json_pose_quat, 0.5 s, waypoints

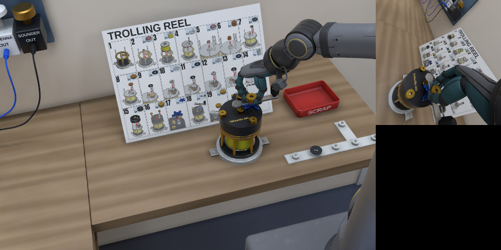R 488 66 993, 0 -2 -100, 77 64 -1, 18, tips 14 24 105, 20 54 105, 5 56 105. Base. Camera -220 350 1658, 70 -13 -70, -23 -97 -6
{"arm": {"position": [0.488, 0.066, 0.993], "rotation": [0.003, 0.423, 0.906, -0.007], "gripper": 0.018, "thumb": [0.014, 0.024, 0.105], "index": [0.020, 0.054, 0.105], "middle": [0.005, 0.056, 0.105]}, "base": [0.000, 0.000, 0.000]}

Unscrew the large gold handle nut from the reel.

{"arm": {"position": [0.490, 0.065, 0.994], "rotation": [-0.001, -0.141, 0.990, -0.002], "gripper": 0.003, "thumb": [0.010, 0.039, 0.100], "index": [0.019, 0.048, 0.103], "middle": [0.005, 0.048, 0.102]}}
